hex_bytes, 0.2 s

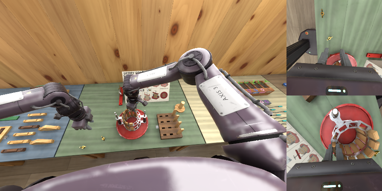R -62 619 357, 0 100 1, -43 1 -90, 9. L -314 556 215, 0 100 1, -7 0 100, 34. Base. Camera 776, 0 79 62, 100 0 0

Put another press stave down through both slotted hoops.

7FA7FC8007F980A801CFA800800800800800800AFD800800800
